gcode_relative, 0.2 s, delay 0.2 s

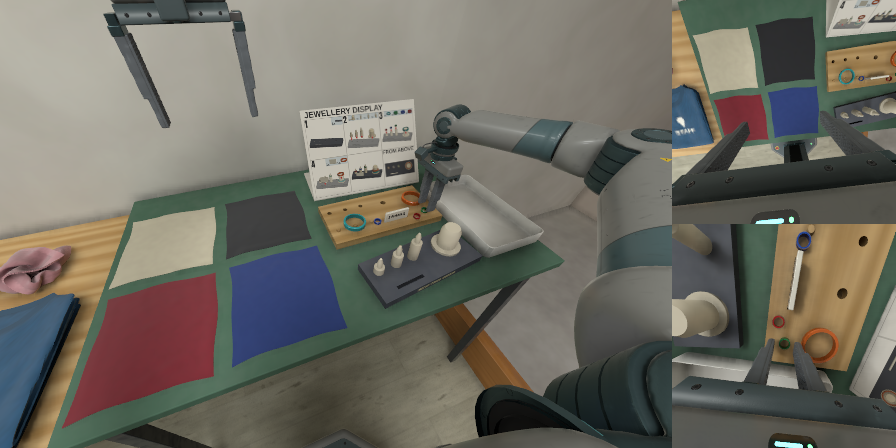R 628 -522 58, 0 0 -100, 100 1 0, 34. L 612 16 410, 0 0 -100, 0 -100 0, 128. Base. Head -20 43. Camera 134 -31 563, 68 -25 -68, -34 -94 0

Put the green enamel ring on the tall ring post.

T1 G91 G1 X0.3 Y0.4 Z-6.8
